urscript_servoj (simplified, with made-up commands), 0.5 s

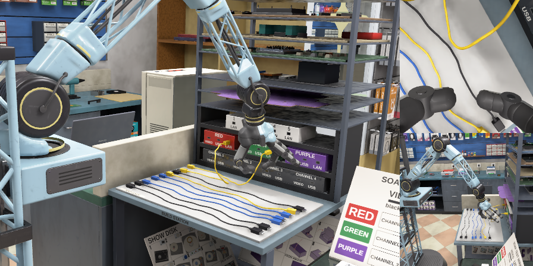R joints 10 42 -1 104 19 21 5, 786 -104 112, 27 6 -96, 82 -54 20, 22, tips 0 -24 158, 30 124 157, 0 22 160, -30 123 158. Torso joints 630. Base. Camera -443 -999 579, 71 67 -23, 69 -72 3
servoj([0.1683, 0.7296, -0.0180, 1.8079, 0.3295, 0.3625, 0.0891])
rq_move(218)
set_thumb([0.000, -0.024, 0.158])
set_index([0.030, 0.124, 0.157])
set_middle([0.000, 0.022, 0.160])
set_ring([-0.030, 0.123, 0.158])
set_torso([0.630])
set_base([0.000, 0.000, 0.0000])

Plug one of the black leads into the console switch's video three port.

servoj([-0.0617, 0.8427, -0.3023, 1.6737, 0.0901, 0.4785, 0.1465])
rq_move(217)
set_ring([-0.030, 0.125, 0.157])
set_base([0.000, 0.000, 0.0001])
